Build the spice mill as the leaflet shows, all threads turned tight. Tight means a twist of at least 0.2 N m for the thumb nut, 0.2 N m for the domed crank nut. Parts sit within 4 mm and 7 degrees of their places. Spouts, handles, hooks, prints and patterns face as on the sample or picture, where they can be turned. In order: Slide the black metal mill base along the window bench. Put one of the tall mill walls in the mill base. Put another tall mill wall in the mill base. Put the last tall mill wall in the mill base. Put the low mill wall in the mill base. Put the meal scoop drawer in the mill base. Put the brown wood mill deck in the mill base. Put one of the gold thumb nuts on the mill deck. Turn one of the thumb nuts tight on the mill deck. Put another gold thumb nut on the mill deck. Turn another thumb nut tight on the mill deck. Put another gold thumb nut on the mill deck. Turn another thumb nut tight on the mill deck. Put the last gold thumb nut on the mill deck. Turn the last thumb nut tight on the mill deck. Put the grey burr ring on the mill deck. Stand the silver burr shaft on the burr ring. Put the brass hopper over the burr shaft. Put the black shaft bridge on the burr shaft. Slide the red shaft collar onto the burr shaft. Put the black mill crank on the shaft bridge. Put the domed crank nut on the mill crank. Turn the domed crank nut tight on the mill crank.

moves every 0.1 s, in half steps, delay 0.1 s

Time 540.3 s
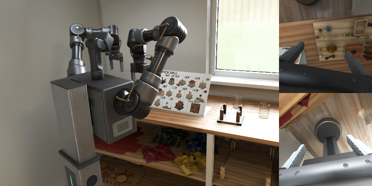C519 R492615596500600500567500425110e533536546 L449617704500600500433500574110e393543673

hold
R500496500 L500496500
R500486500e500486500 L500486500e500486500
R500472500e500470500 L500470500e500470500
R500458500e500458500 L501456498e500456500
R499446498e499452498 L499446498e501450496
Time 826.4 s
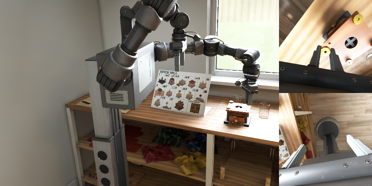C519 R540580545500600500466500406110e516501486 L651658605500600500490500599023e601571635

L498532520499466502500
L498530514500476500500
L498530508501486498500
L499522502500494500500
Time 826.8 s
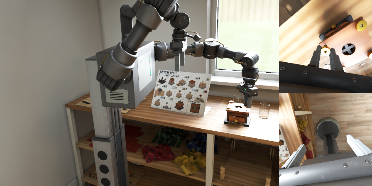C519 R541580546500600500466500406110e516501486 L651665608499600500472500596023e601576637

L500508500500498500500
hold
L498500499
hold
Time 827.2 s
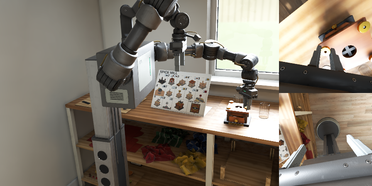C519 R541580546500600500466500406110e516501486 L651666608500600500472500596023e601577637

hold
L499502498
L499504498
L500506500
L500508500
L500510500
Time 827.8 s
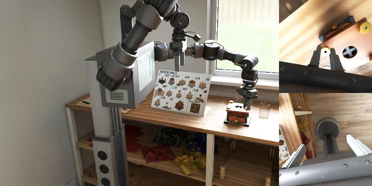C519 R541580545500600500466500406110e516501486 L651667608500600500472500596023e601578637

L500510500
L500508500
L498506499
L500498500
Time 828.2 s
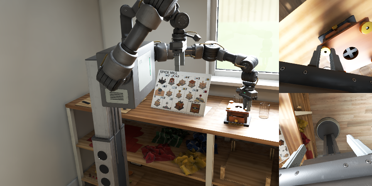C519 R540580546500600500466500406110e516501486 L651668608500600500472500596023e601579636

hold
hold
hold
hold
hold
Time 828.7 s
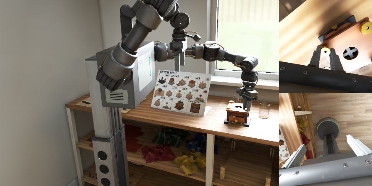C519 R541580546500600500466500406110e516501486 L651668608499600500472500596023e601579636

L500500500500548500500
L500500500500596500500
L500500500498624499500
L500500500498628499500e500470500
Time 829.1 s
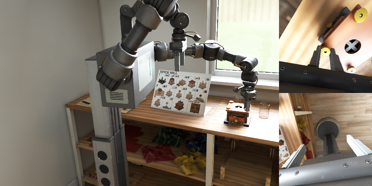C519 R540580546500600500466500406110e516501486 L651668608500600500522500598023e601577636

L500500500500628500500
L500500500500628500500e499486496
L500500500500628500500e500500500
L500500500500628500500e501502502
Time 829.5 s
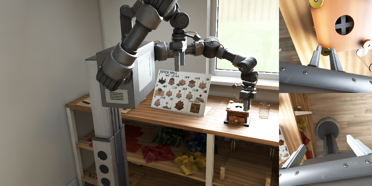C519 R541580545500600500466500406110e516501486 L651668608500600500589500547023e601574636

L500500500500628500500e502500501
L500500500500628500500e502502501
L500500500500630500500e500500500
L500500500500628500500e500500500
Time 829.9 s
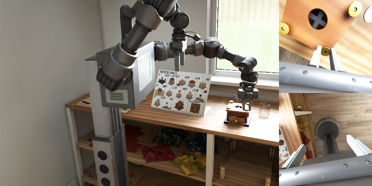C519 R541580546500600500466500406110e516501486 L651668608500600500593500462023e601574636

L500500500500628500500e500500500
L500500500500630500500e499504502
L500500500500630500500
L500500500500628500500e500498500
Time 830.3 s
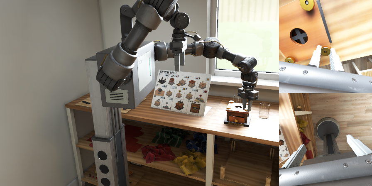C519 R540580546500600500466500406110e516501486 L651669608500600500521500402023e601574636

L500500500500630500500e500500500
L500500500499628502500e501502496
L500500500500628500500e500500500
L500500500500628500500e502502501
